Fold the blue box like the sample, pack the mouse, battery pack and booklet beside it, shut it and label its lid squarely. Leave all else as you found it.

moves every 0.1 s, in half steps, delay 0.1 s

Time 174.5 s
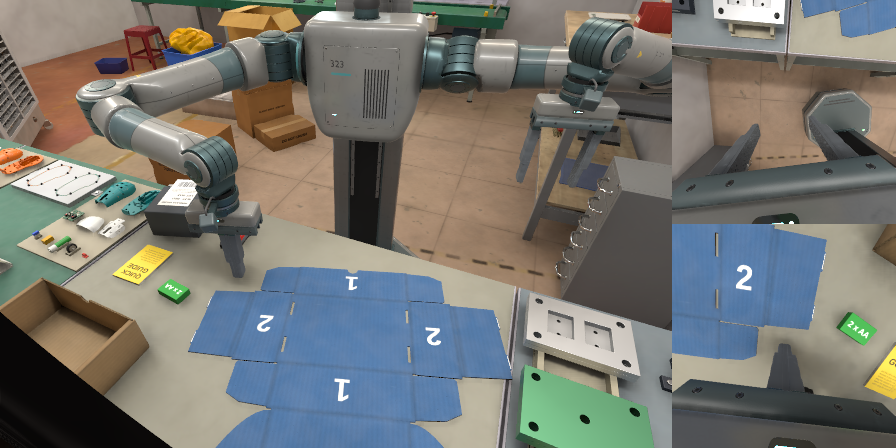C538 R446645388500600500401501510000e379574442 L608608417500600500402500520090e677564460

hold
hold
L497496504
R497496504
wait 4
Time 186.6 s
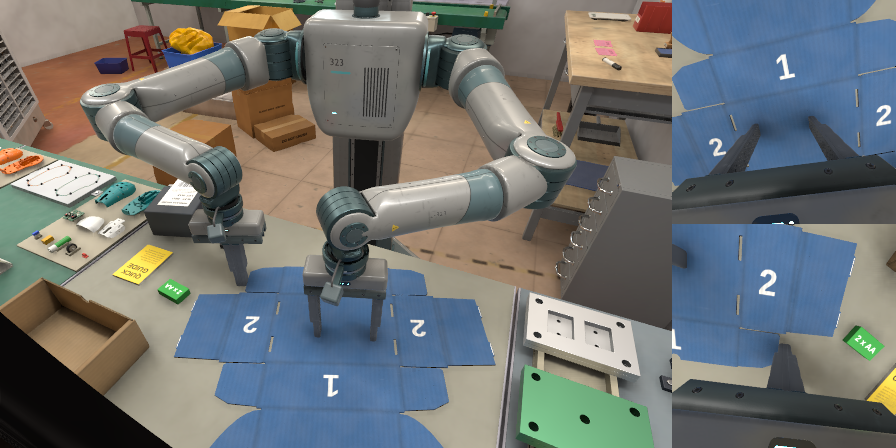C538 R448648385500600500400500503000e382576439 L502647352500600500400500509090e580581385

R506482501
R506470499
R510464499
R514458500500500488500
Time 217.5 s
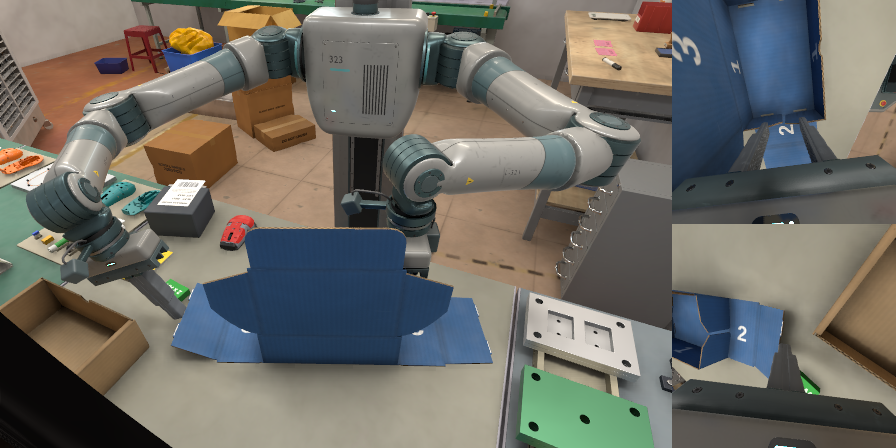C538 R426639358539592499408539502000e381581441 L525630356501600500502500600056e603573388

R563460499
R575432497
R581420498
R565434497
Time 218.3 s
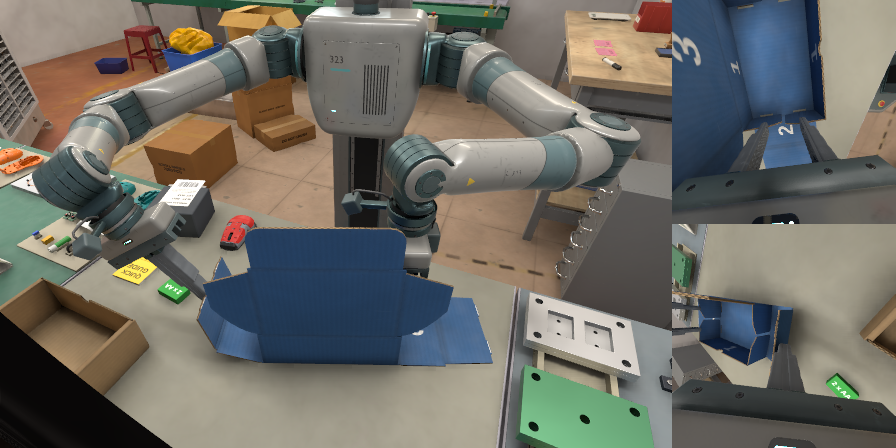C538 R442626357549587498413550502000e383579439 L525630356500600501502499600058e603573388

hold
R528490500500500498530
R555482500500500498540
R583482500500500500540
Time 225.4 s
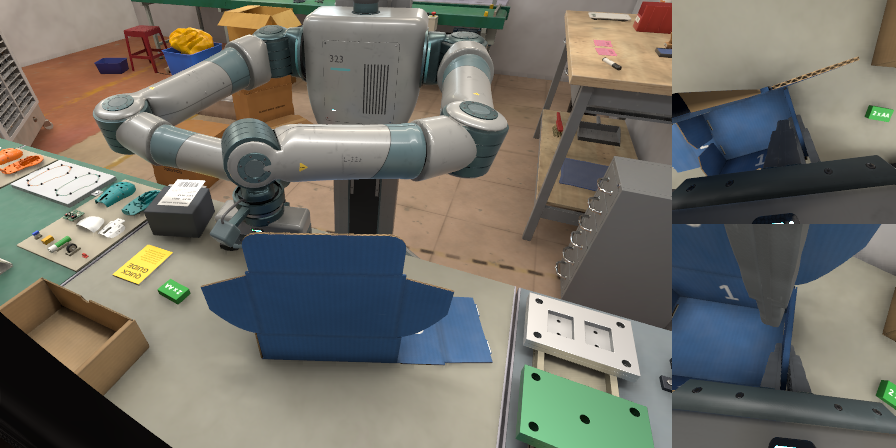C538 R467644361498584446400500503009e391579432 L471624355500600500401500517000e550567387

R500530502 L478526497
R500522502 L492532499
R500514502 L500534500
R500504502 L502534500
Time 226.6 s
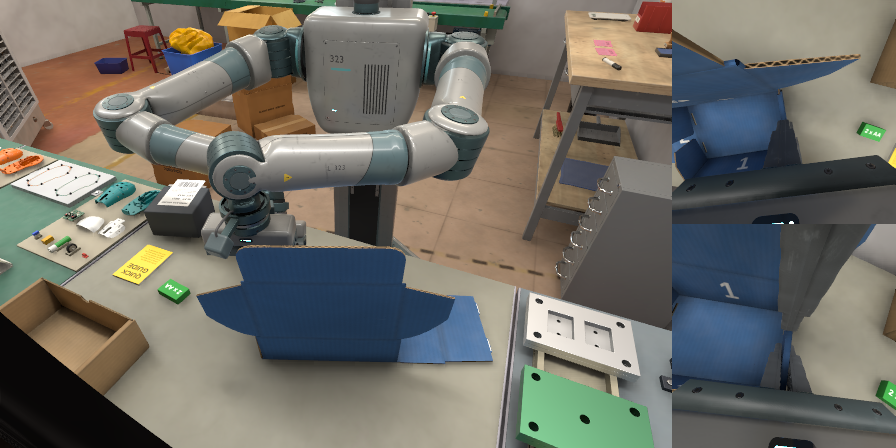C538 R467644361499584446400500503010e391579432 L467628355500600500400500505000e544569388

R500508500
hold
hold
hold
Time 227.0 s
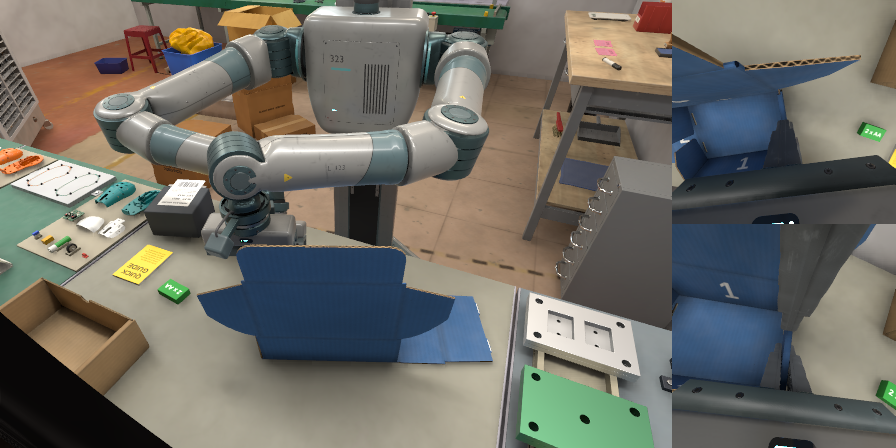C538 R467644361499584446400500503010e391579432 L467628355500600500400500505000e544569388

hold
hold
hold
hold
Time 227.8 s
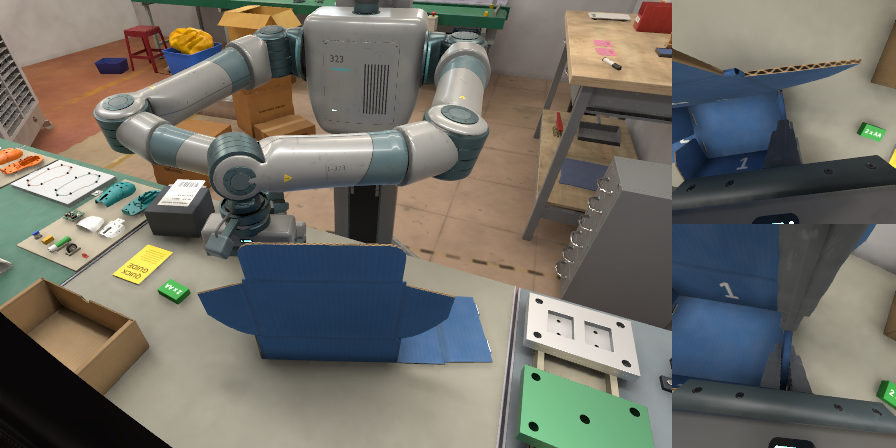C538 R467645361499584446400500503010e391579432 L467628355500600500400500505000e544570388

hold
hold
hold
R500502500 L508500499
L522464499
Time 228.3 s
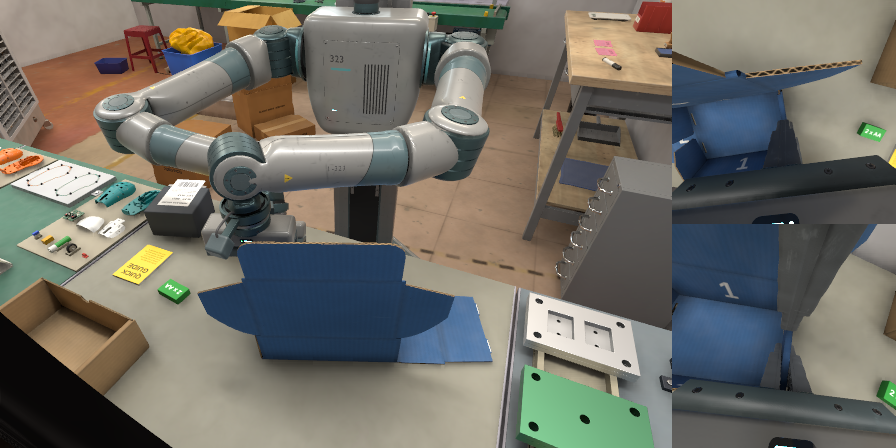C538 R467645361499584446400500503010e391579432 L467628355500600500400500505000e544570388

L559452500e561474485
R500504502 L596450504e600476478
R503512505 L626468506
R503522505 L639488506
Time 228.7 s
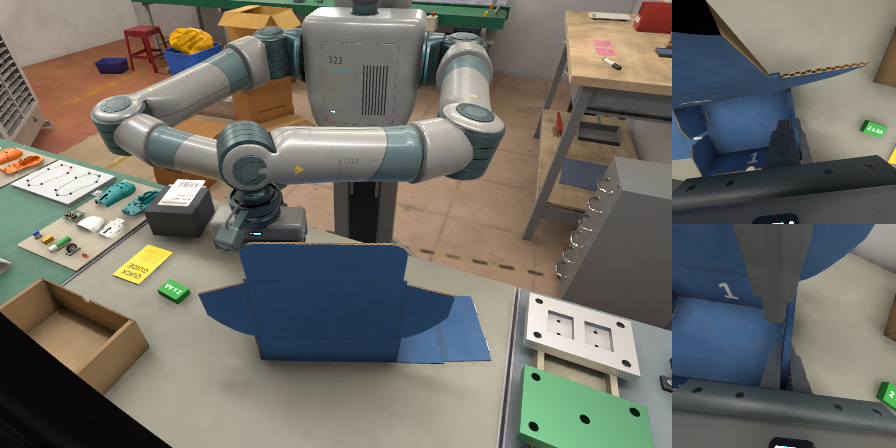C538 R466645361499585447400500502010e391579432 L473623354500600500400500505000e552566386

R504524503 L641496504
R502522502500500500492 L641500504
R502518502 L639502504e633512505
L639502504e628506511
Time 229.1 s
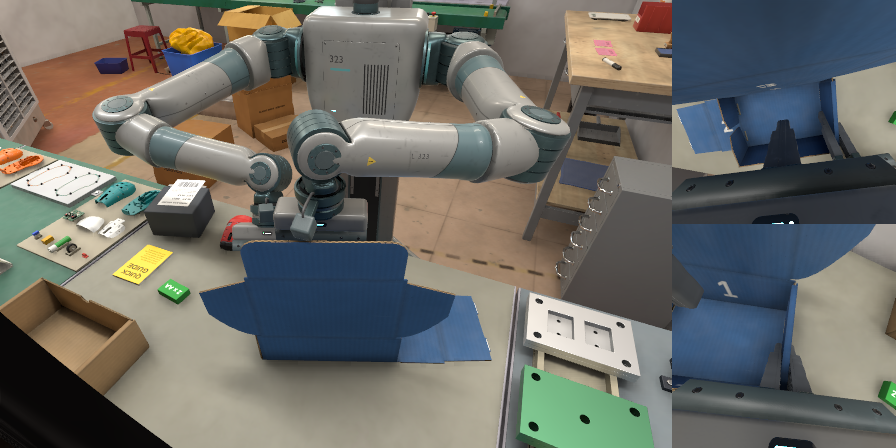C538 R467646361499585447400500502010e391579432 L496621355500600500400500505000e575568384

R502518502500500502504 L637500504
L639498502
L637500502
L637502504
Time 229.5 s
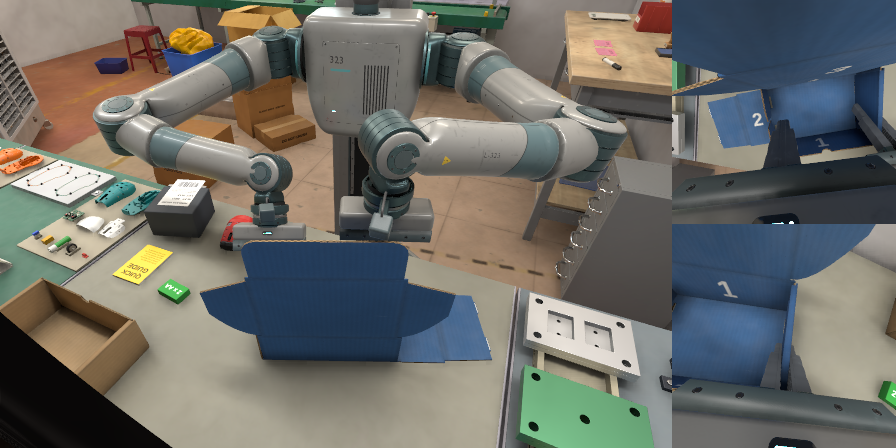C538 R467646361499585447400500502009e391579432 L522621355500600500400500505000e602569388

R500516500500500500500 L635512503
L633524501e611510544
L629542501
L624556498500498500500
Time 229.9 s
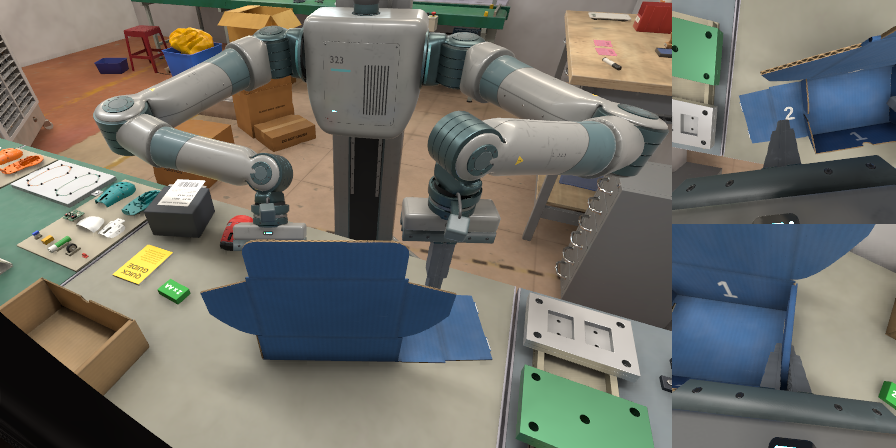C538 R467646361499584447400500502009e391580432 L544623355500600500400500505000e621571395

L619564499
L611570498
L589582499500498498500
L561590499
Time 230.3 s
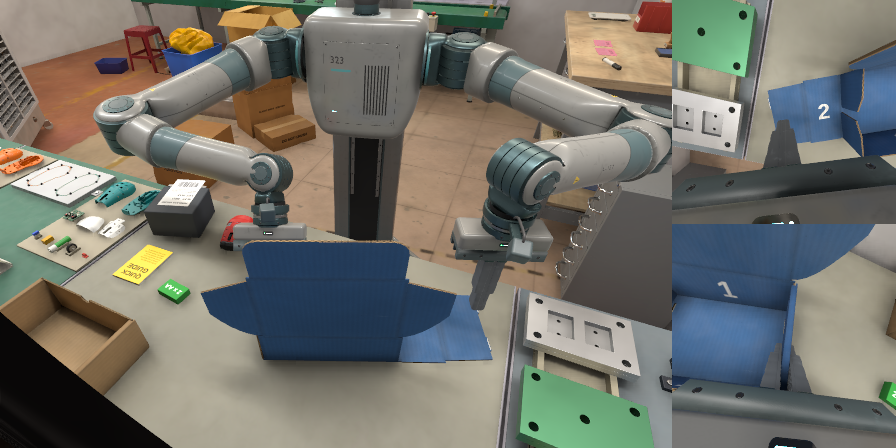C538 R467646361499584446400500502009e391580432 L561632355499600500400499505000e632575401

L531570498
L512538500
hold
R497518504
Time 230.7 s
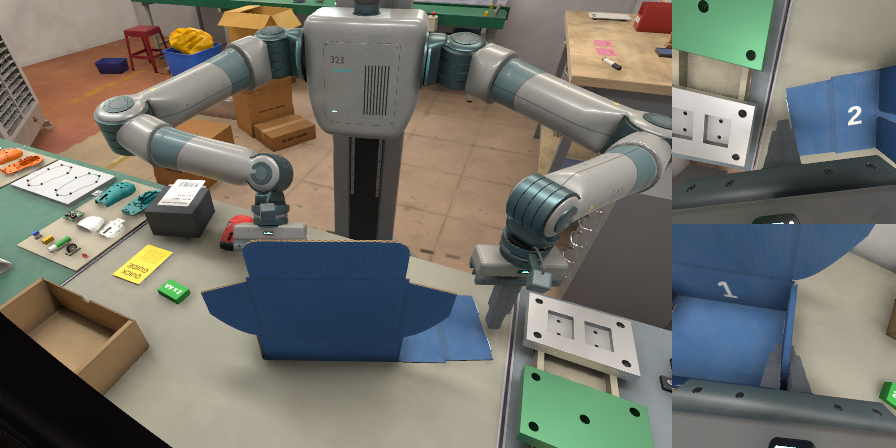C538 R467646361499584446400500502009e391580432 L569644355500600500400500504000e637580405

hold
hold
hold
hold
L496496501
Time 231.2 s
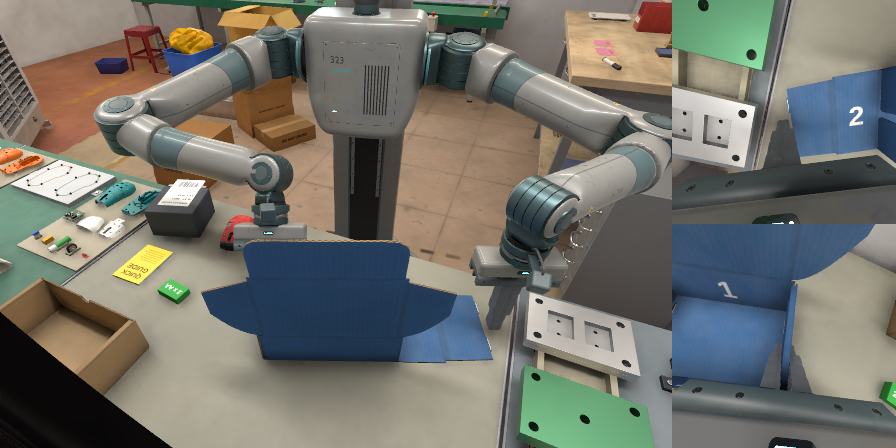C538 R467646361499584446400500502009e391580432 L569645355500600500400500504000e637580405

hold
hold
L498498502
hold
hold
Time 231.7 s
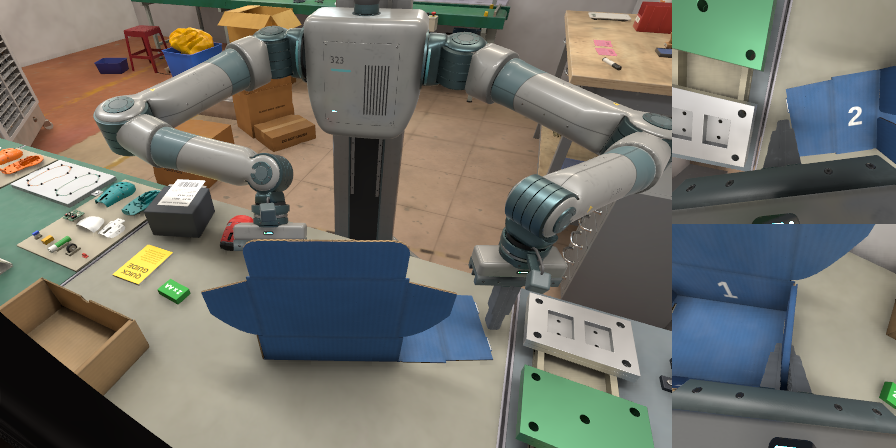C538 R467646361499584446400500502009e391580432 L569644355500600500400500504000e637580405

L501498506500498500500
L504502511500496500500
L502514512
L497528508
L487526504
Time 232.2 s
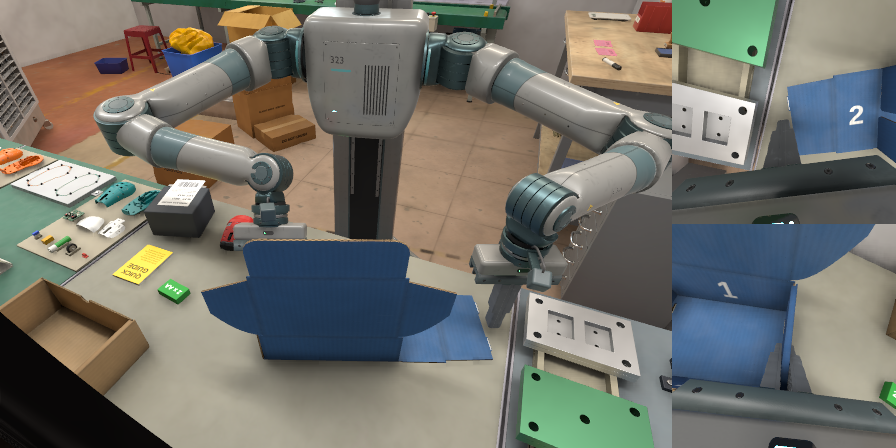C538 R467646361499584446400500502009e391580432 L570646356500600500400500502000e638581406

L482516501
L482504501
L484502502
L488494500500500502500
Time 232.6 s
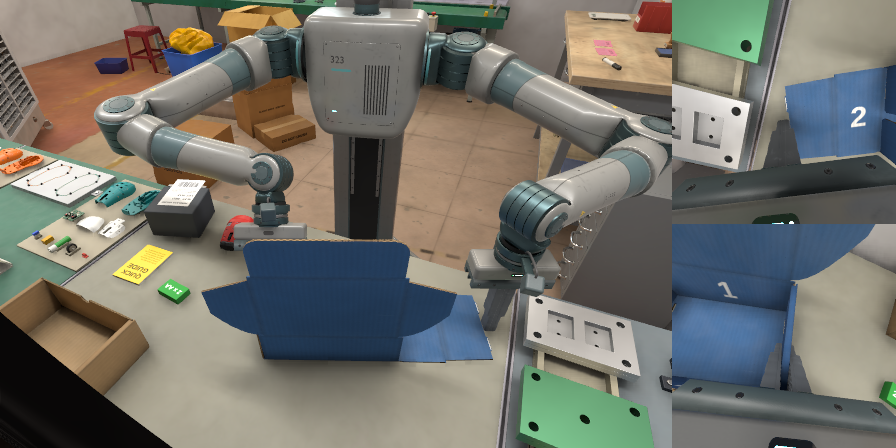C538 R467646361499584446400500502009e391580432 L568648356501600500400501502000e637582405

L490484501501502508500
L488474500501502520500e522490515
L488468502501502533500
L484464502500500542500
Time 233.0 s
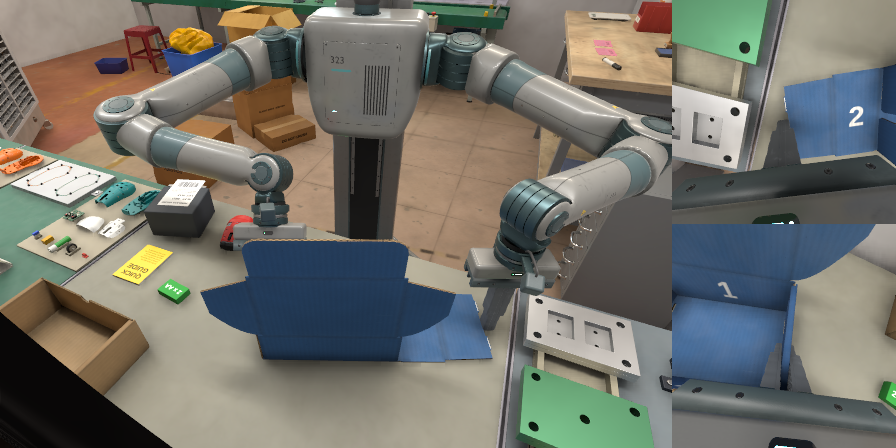C538 R467646361499584446400500503009e391580432 L568646356496600501400496502000e640581407

L481466503501500547500
L477466503501500549500
L475470502501500551500
L471478502499500546500
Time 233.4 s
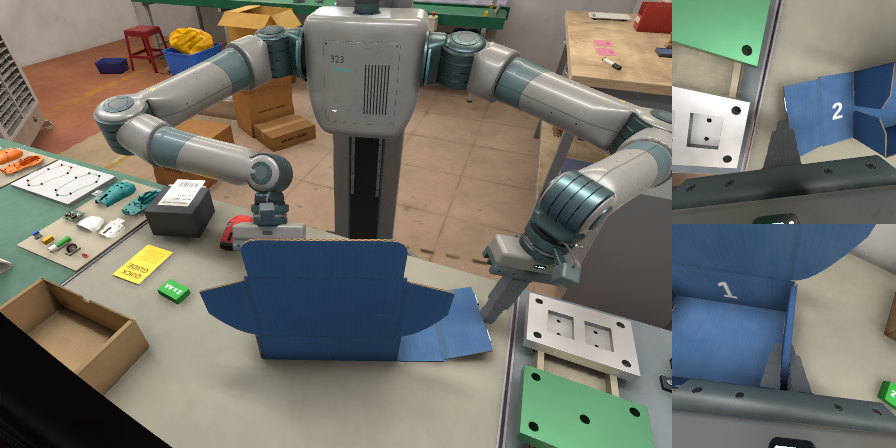C538 R466646361498584446400500502009e390580432 L566641356471596501404471502000e648582415

L467484501500500542500
L455474502500500528500
L441458502
L419436502
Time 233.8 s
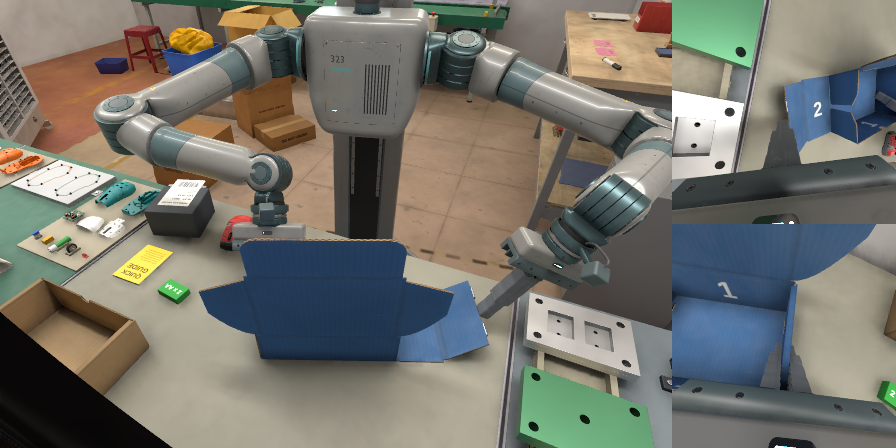C538 R466646361498584445400500503009e390580432 L562637357452588501412452502000e650584418

L417420502
L435434503500500502500
hold
hold
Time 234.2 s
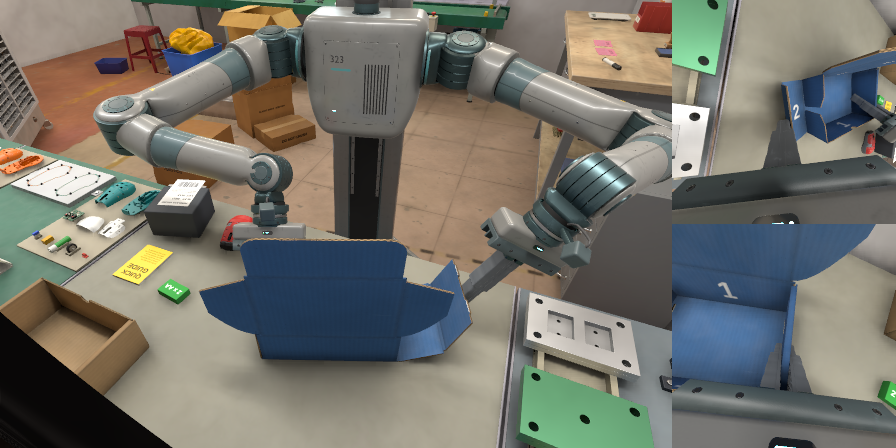C538 R466646361498584445400500503009e391580432 L551627357451587501413451502000e646582413

hold
hold
hold
hold
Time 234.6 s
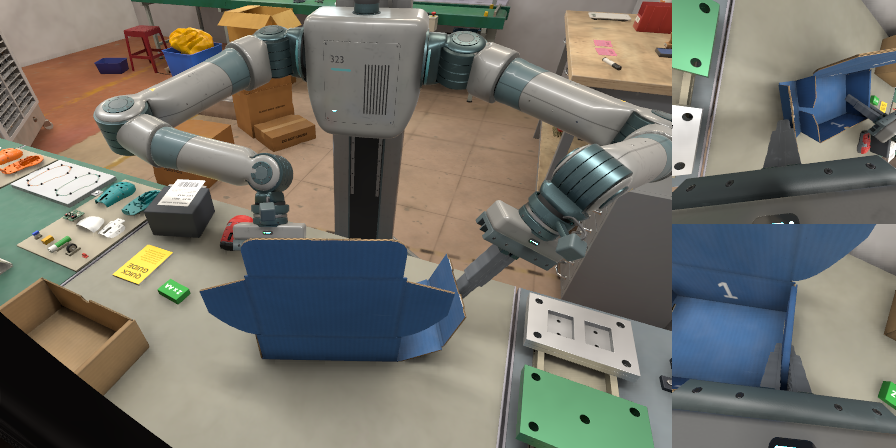C538 R467646361498584445400500503009e391580432 L549625357450587501413450502000e645581412

hold
L471490502500500500530e482492483
L443482504500500500540
L413482503500500500540
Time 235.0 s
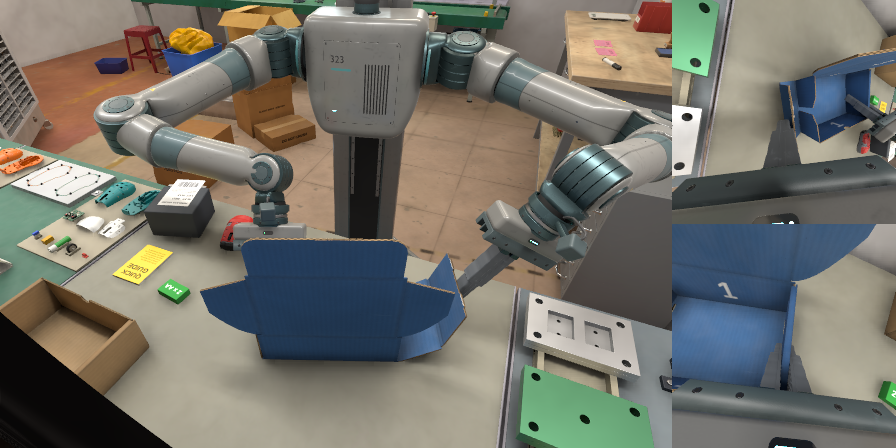C538 R467646361498584445400500503009e391580432 L548625357450587501413450502022e643581410

L398492503500500500540
L402508504500500500534
L413516501
L421522503
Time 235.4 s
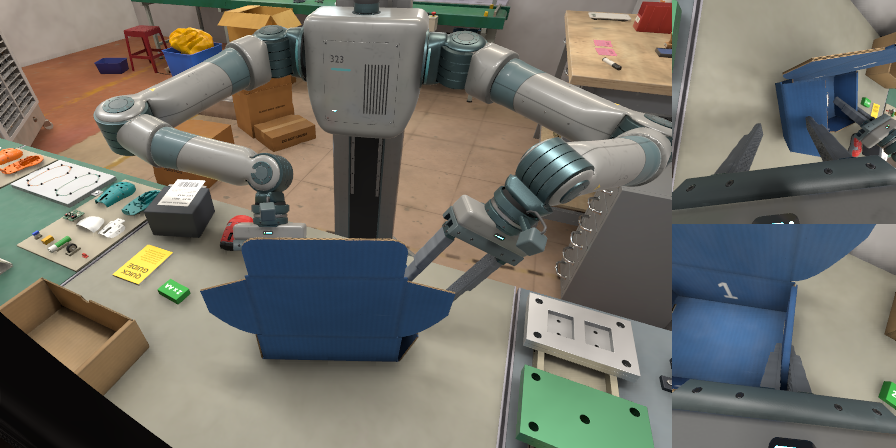C538 R467646361499584445400500503009e391580432 L532623357450586501414450502080e634582403

L427526501500500498500
L435532503501500496500
L443536502499500494491
L461540502500500488500e453502475
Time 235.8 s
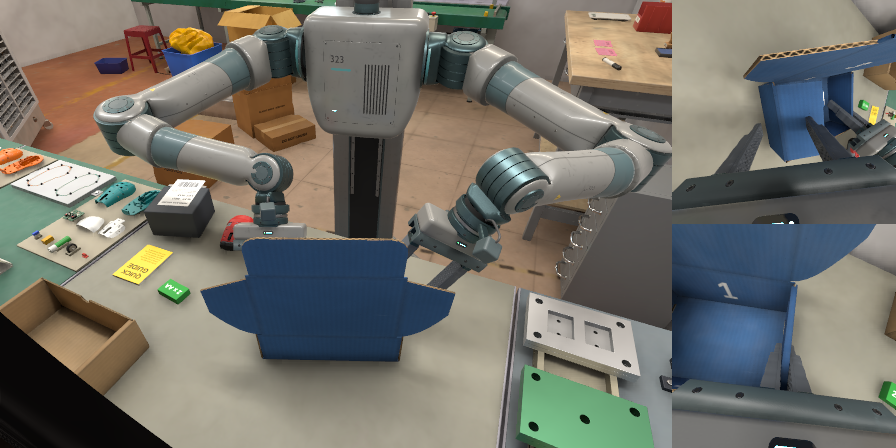C538 R467646361499584445400500503009e391580432 L522627357450587501413450502080e627584399

L482540501499500482496
L496536501499500478500
L502540500500500476494
L506536501500500476500
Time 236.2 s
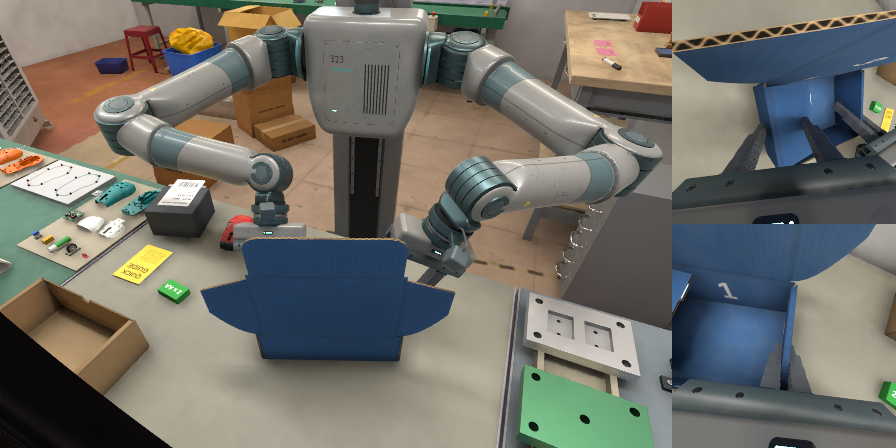C538 R467646361499584445400500503009e391580432 L518633358458591501409458502067e621583396

L506538501498500473490
L510532501490498468500
L507534505483498463490
L511532506477496460500
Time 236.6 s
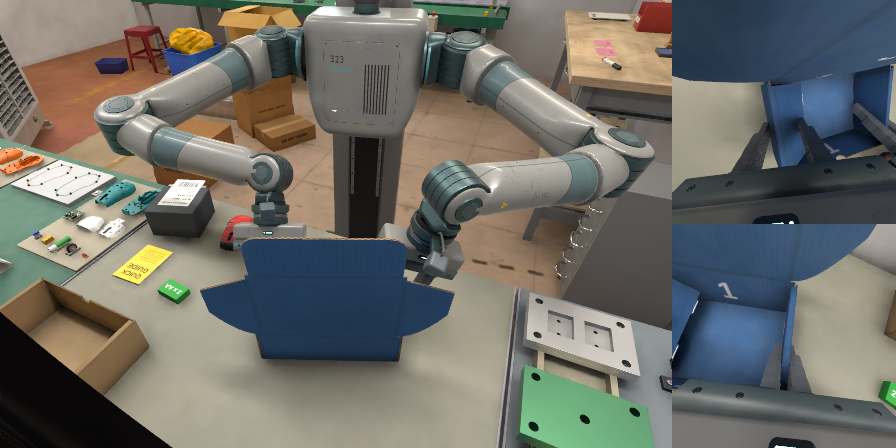C538 R466646361498584445400500503009e391580432 L520639357475597498403475502043e613580392

L507528509471496463490
L511516510466496471493
L506508511459498478492
L510500512455498487491
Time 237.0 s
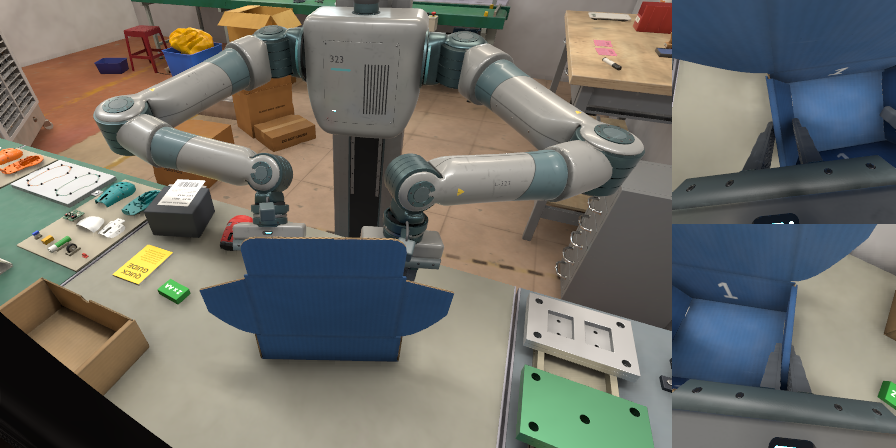C538 R466646361499584445400500503009e391580432 L521642359495598482400496503035e607578390

R502518502504500501517 L512492512452498495489
L512492514454500499500e511506506
R501518504 L512492514456500500490e510506503
R508518503504500499500 L506494511468502497490
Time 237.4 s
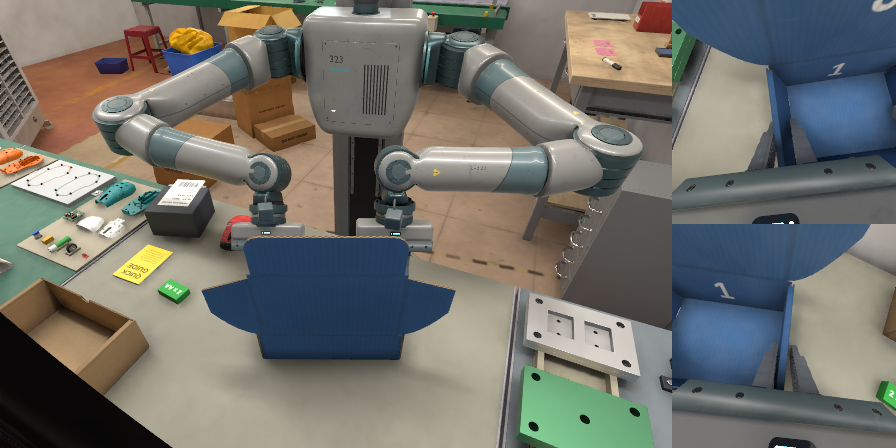C538 R466646361498584445400500503025e390580432 L523642360499590457400499501022e609579390

R508512501506500499500 L503496507482504497490
R506484503518500499500 L499496504494504497491
R505450505531498498500 L498496502498504498500
R504416501540498500500
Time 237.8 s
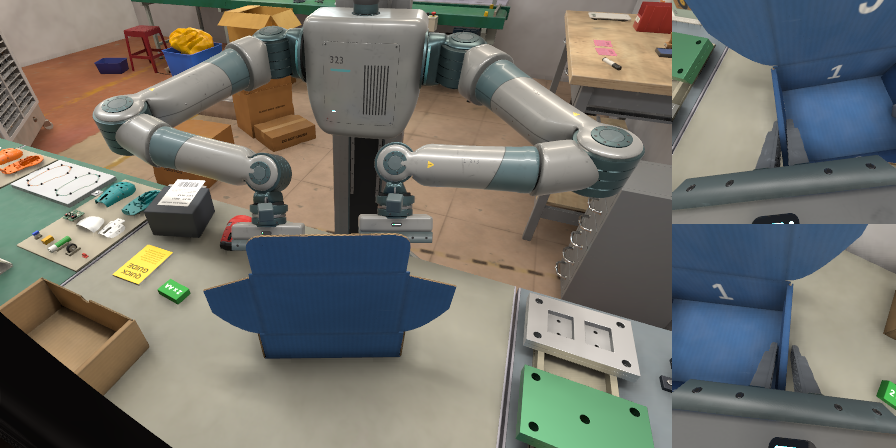C538 R467645361499586450400500503026e392577431 L524641361499585447400500501009e609579390

R502394500545500498500
R502390500549500499500
R510396497549500499500
R548424493543500498500 L500498500
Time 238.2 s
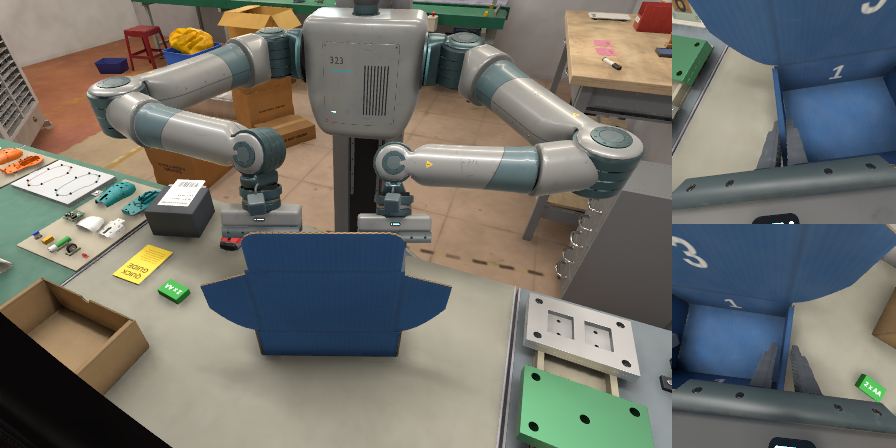C538 R466629361499596473400500503026e398563426 L524641361499585447400500502009e609579390

R593456487535500499474
R627484486528500500500
R642494484524500500500
R644500485516500500500
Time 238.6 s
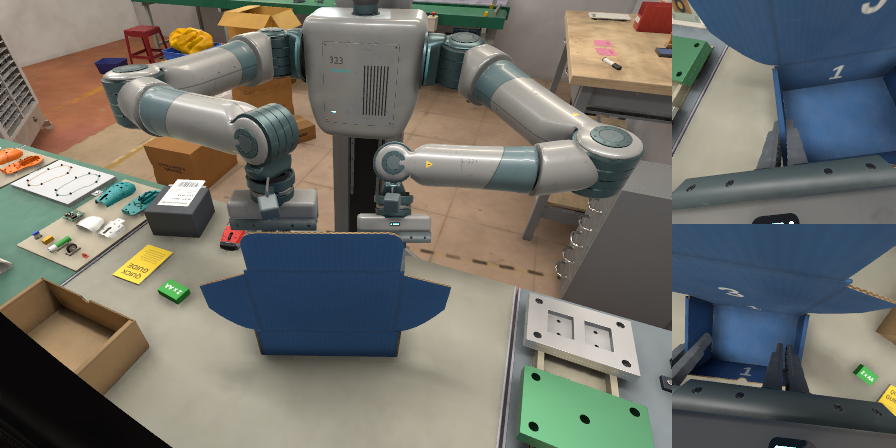C538 R481622358500600493400500502000e419560416 L524641361499585447400500502009e609579390

R643502487510500499500
R643504489
R641506488
R633512487
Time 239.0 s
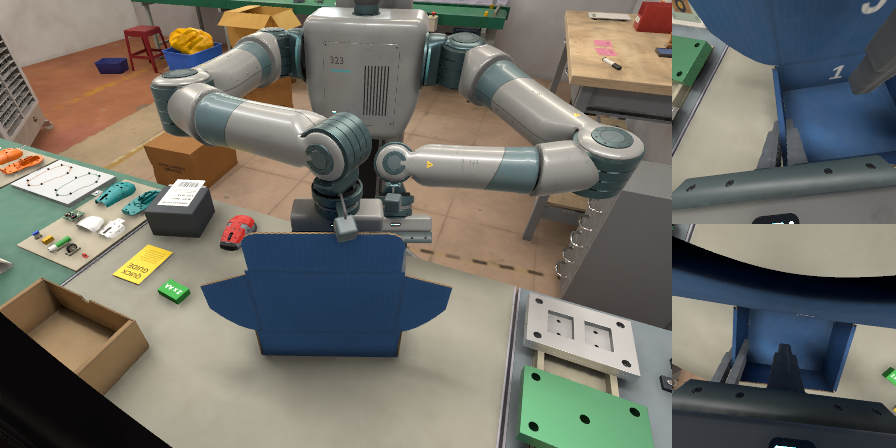C538 R505622356500600501400500502000e442560410 L524641361499585447400500502009e609579390

R617518487
R580524491
R541528496
R510530499 L498500502
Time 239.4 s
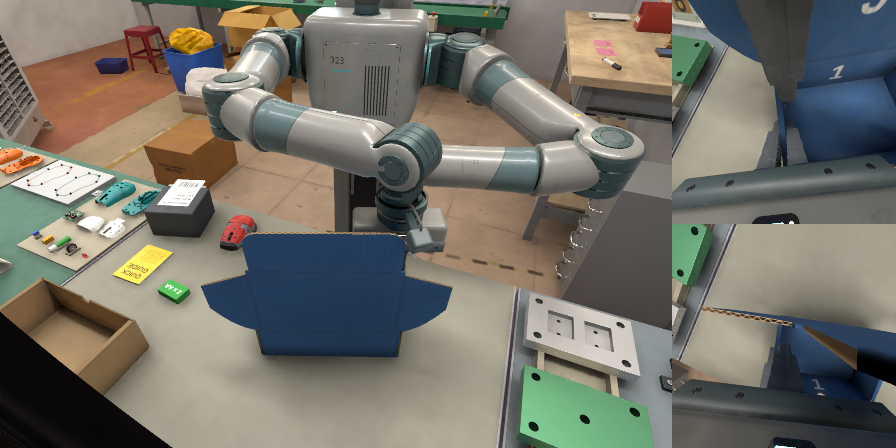C538 R522625353500600501400500502000e457561408 L524641361499585447400500502009e609579390

R500532502 L497502504
R498532502 L498506502
R498540502 L498508502
L498510502
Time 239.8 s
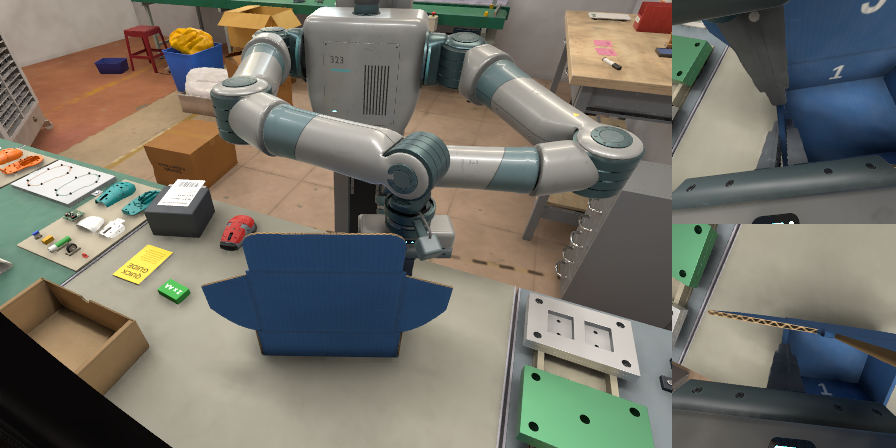C538 R524628353500600499400500502000e459563408 L524641361499585447400500502010e609579390

L497512504
hold
hold
hold
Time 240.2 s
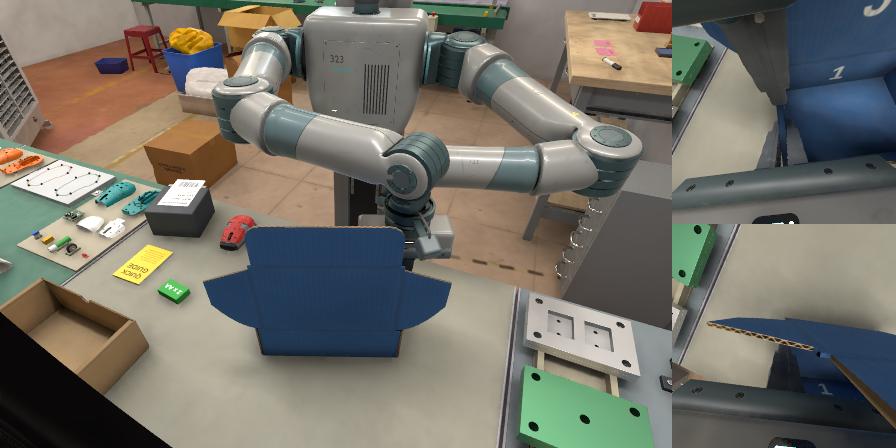C538 R524628353500600499400500502000e459563408 L524642361499585447400500502010e609580391

hold
hold
hold
R499496504 L497512504500500500517
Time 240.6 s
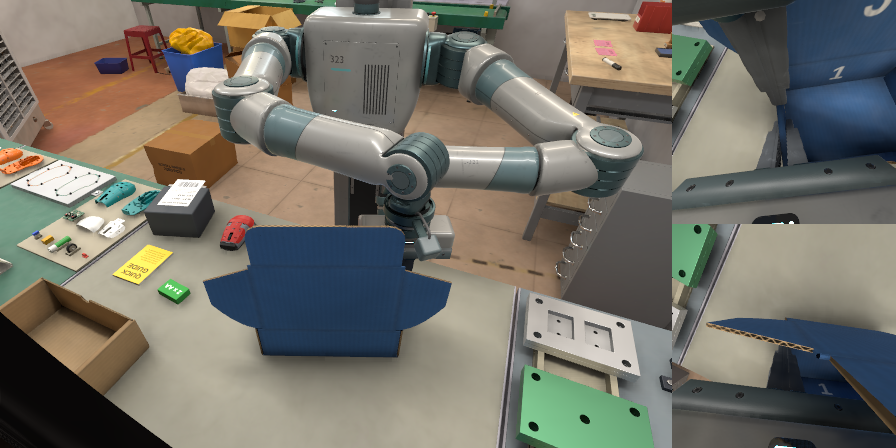C538 R524628353500600499400500502000e459563408 L524642361499585447400500502010e609580390

R491462507
R452448511
R407446515 L499486506
R370462519 L499448524
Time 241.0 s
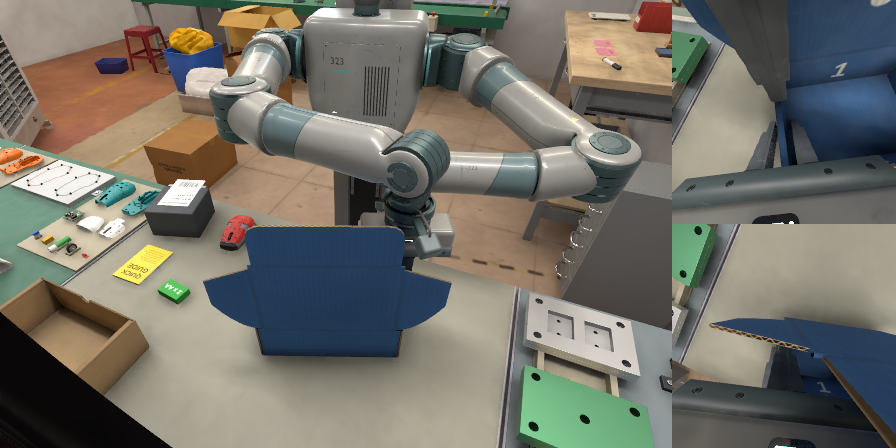C538 R522625353500600500400500502000e457561409 L524644361499585447400500502027e609581391

R355482521 L498412538502500498500
R355492523 L500386544510500499500e499430494
R364496535502500500540 L504382541518502499500e503420496
R382500562502502500540 L516408527521514497500
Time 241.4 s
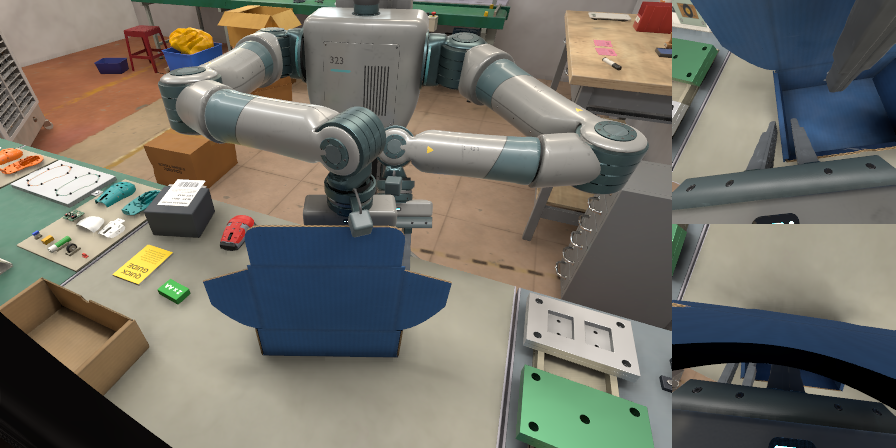C538 R500620356500600499400500502000e435559411 L524633365499586448400500502027e608575390

R400502591502504500540 L532444515521528497500
R411504612500506500540 L546474505517540496500
R416504621500508500540 L550486501515544496500
R416502621502508500540 L551488499515546496500
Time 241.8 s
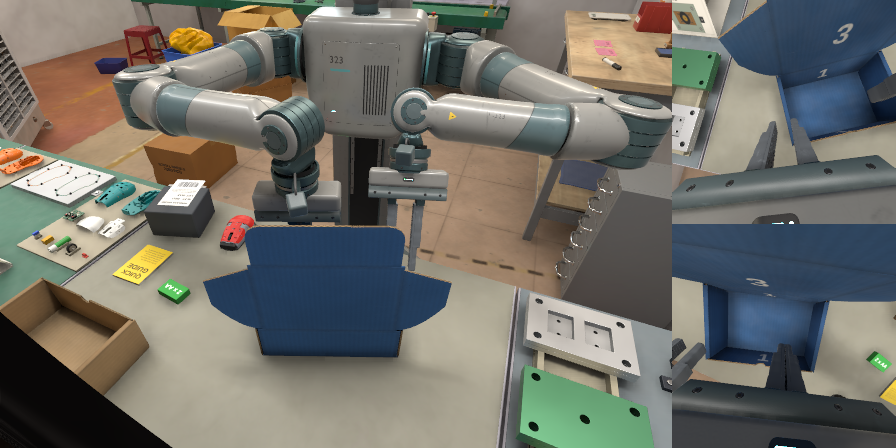C538 R481621371500600499400500504031e408559421 L529621368493591460402501518027e620566394

R416502621502508500540 L549488499515546496500
R414502621504508501533e401500568 L551488499515544496500
R416504621502508500500 L551490499515544496500
R414502621502508500500 L551490499515546496500
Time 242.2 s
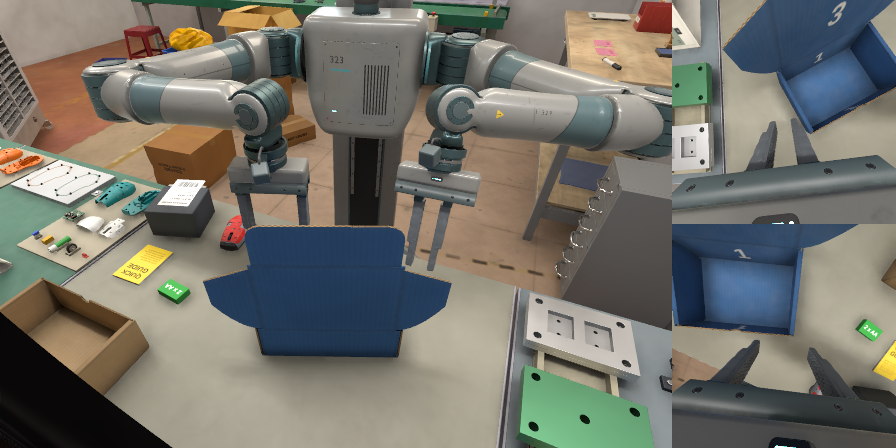C538 R468621388500600498400500508088e394560429 L536619368487594469408500540027e629565399

R414502621502508500500 L551488499515546496500
R414502619 L551488499515546496500e535494525
R414504619504508501500 L550490501513546496500
R416508619502508500500 L551490499513546494500
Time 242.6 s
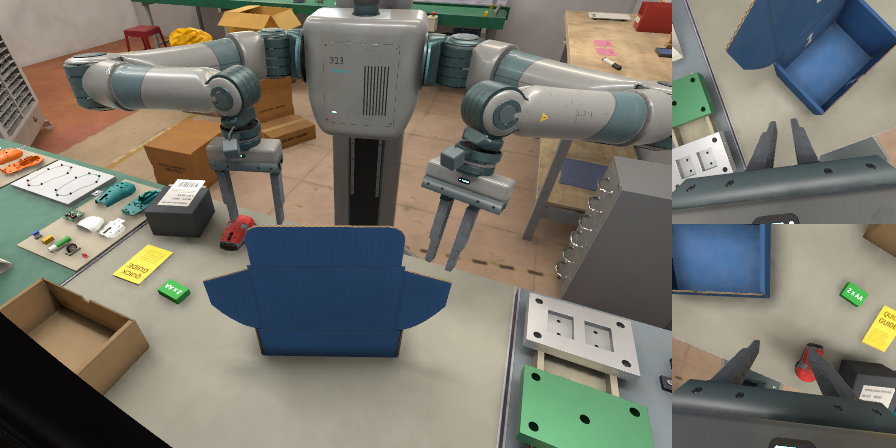C538 R454622407500600498401500513088e377560444 L545618368482597481422498562027e637565404

R421518614502508500500 L551490499513546494500
R441546584502508500500 L551488499515546494500
R464570551 L549488499515542496500
R485566522 L535492499510530497500
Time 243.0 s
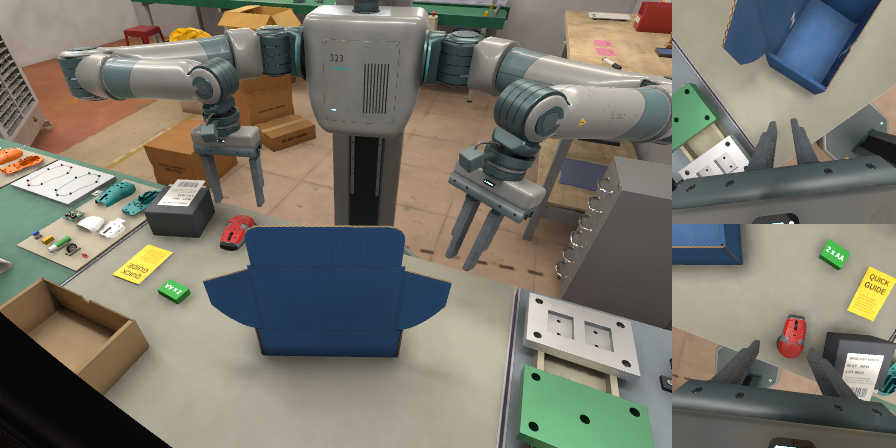C538 R441626426500600499402501518088e363564463 L554616368482598495443493582027e642564408

R495540507502502500500
hold
hold
L501498504
